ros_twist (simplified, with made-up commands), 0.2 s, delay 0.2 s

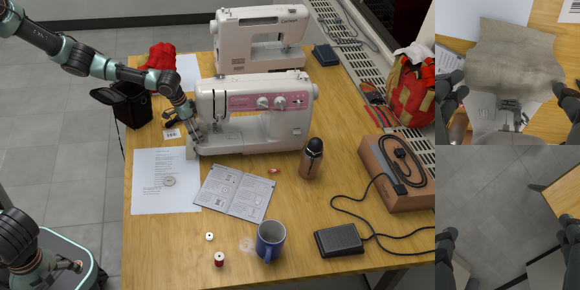R 657 -236 1176, 0 0 -100, 0 100 0, 126, tips 0 -75 146, 12 74 147, -12 74 147. L 553 557 947, 31 21 -93, -63 77 -4, 112, tips 0 68 144, 12 -63 146, -12 -59 147. Camera 1112 -395 1984, -31 63 -72, 89 46 2

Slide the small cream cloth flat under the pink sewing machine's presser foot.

right_twist: {linear: {x: -0.006, y: -0.004, z: 0.002}, angular: {x: 0.00, y: 0.00, z: 0.00}}
right_gripper: {position: 0.126}
right_thumb: {thumb_x: 0.000, thumb_y: 0.000, thumb_z: 0.000}
right_index: {index_x: 0.000, index_y: 0.000, index_z: 0.000}
right_middle: {middle_x: 0.000, middle_y: 0.000, middle_z: 0.000}
left_twist: {linear: {x: -0.002, y: -0.004, z: 0.005}, angular: {x: 0.00, y: 0.00, z: 0.00}}
left_gripper: {position: 0.104}
left_thumb: {thumb_x: 0.000, thumb_y: -0.006, thumb_z: -0.001}
left_index: {index_x: 0.000, index_y: 0.000, index_z: 0.000}
left_middle: {middle_x: 0.000, middle_y: 0.000, middle_z: 0.000}
